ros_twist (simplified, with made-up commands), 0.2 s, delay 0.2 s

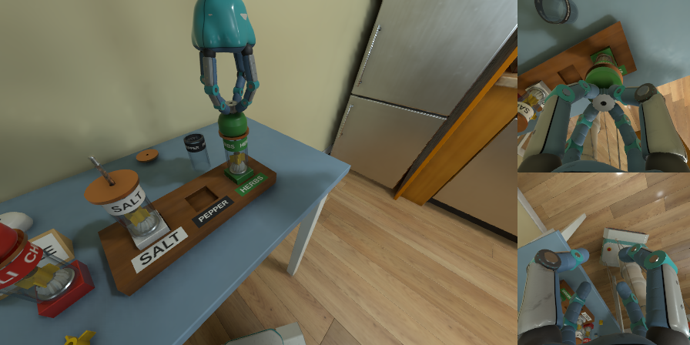R 296 -414 1124, -1 0 -100, -80 59 1, 49, tips 0 -31 123, 32 0 123, 0 31 123, -32 0 123. L 458 -38 1019, -1 0 -100, 79 -62 0, 20, tips 0 16 122, 16 0 122, 0 -17 122, -16 0 122. Base. Head -13 42. Camera 158 -19 1128, 73 -16 -67, -22 -98 0

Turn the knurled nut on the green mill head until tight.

right_twist: {linear: {x: 0.000, y: 0.000, z: 0.000}, angular: {x: 0.00, y: 0.00, z: 0.00}}
right_gripper: {position: 0.050}
right_thumb: {thumb_x: 0.000, thumb_y: 0.000, thumb_z: 0.000}
right_index: {index_x: 0.000, index_y: 0.000, index_z: 0.000}
right_middle: {middle_x: 0.000, middle_y: 0.000, middle_z: 0.000}
right_ring: {ring_x: 0.000, ring_y: 0.000, ring_z: 0.000}
left_twist: {linear: {x: 0.000, y: 0.000, z: 0.000}, angular: {x: 0.00, y: -0.01, z: -2.05}}
left_gripper: {position: 0.005}
left_thumb: {thumb_x: 0.000, thumb_y: 0.000, thumb_z: 0.000}
left_index: {index_x: 0.000, index_y: 0.000, index_z: 0.000}
left_middle: {middle_x: 0.000, middle_y: 0.000, middle_z: 0.000}
left_ring: {ring_x: 0.000, ring_y: 0.000, ring_z: 0.000}
cmd_vel: {linear: {x: 0.000, y: 0.000}, angular: {z: 0.00}}
head: {pan: 0.00, tilt: 0.00}
